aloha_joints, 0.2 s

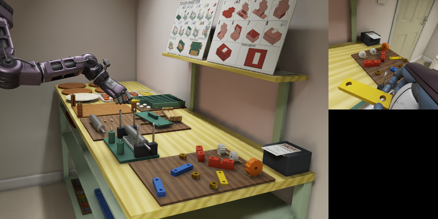R joints -37 41 44 107 19 -65 94, 278 -592 193, 48 -5 -87, -12 -99 0, 10, tips 16 23 91, 15 54 92, 5 38 53, -8 36 47, -18 35 42. Torso joints 871. Base. Camera -645 -1301 486, 83 48 -26, 51 -86 3
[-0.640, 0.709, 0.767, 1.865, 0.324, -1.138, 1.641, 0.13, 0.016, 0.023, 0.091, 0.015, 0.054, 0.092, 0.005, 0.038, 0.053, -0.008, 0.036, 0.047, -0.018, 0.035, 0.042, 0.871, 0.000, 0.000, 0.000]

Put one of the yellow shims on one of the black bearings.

[-0.593, 0.725, 0.772, 1.785, 0.263, -1.203, 1.734, 0.00, 0.015, 0.028, 0.089, 0.017, 0.046, 0.088, 0.005, 0.038, 0.053, -0.008, 0.036, 0.047, -0.018, 0.034, 0.043, 0.870, 0.000, 0.000, 0.000]
